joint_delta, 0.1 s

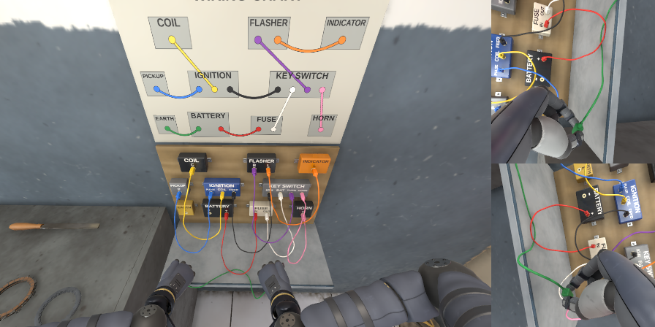R joints 49 32 -112 120 -20 -90 66, 401 -97 86, 45 -38 -81, 80 57 19, 1, tips 14 34 125, 16 56 127, 6 45 63, -10 42 56, -22 41 51. L joints 27 54 -84 123 -24 -68 46, 407 210 72, 42 44 -79, -78 62 -7, 1, tips 15 -36 124, 16 -59 125, 7 -46 62, -10 -43 56, -22 -41 51. Torso joints 818. Base. Head 0 39. Camera 136 -1 742, 78 -1 -62, -1 -100 0

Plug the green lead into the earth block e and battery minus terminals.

R521463488496482550477499t503511497i502487496m500499502r500500501l501499501 L517560487512482617492499t501494498i501507498m500501501r499500500l500500500 B500500500
